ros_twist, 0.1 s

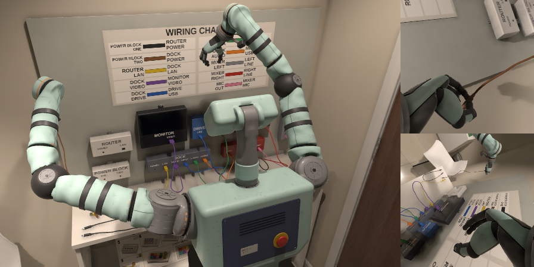R 525 -80 620, 45 -30 -84, 28 94 -19, 31, tips 13 17 105, 17 61 105, 4 61 105. L 587 560 490, 41 70 -58, -87 50 0, 0, tips 15 -31 90, 16 -47 91, 5 -38 53. Base. Camera -511 346 921, 82 -30 -48, -34 -94 1

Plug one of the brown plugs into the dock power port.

right_twist: {linear: {x: 0.000, y: 0.000, z: 0.000}, angular: {x: 0.00, y: 0.00, z: 0.00}}
right_gripper: {position: 0.031}
right_thumb: {thumb_x: 0.000, thumb_y: 0.000, thumb_z: 0.000}
right_index: {index_x: 0.000, index_y: 0.000, index_z: 0.000}
right_middle: {middle_x: 0.000, middle_y: 0.000, middle_z: 0.000}
left_twist: {linear: {x: 0.003, y: 0.018, z: 0.007}, angular: {x: 0.00, y: 0.00, z: 0.00}}
left_gripper: {position: 0.000}
left_thumb: {thumb_x: 0.000, thumb_y: 0.000, thumb_z: 0.000}
left_index: {index_x: 0.000, index_y: 0.000, index_z: 0.000}
left_middle: {middle_x: 0.000, middle_y: 0.000, middle_z: 0.000}
cmd_vel: {linear: {x: 0.000, y: 0.000}, angular: {z: 0.00}}
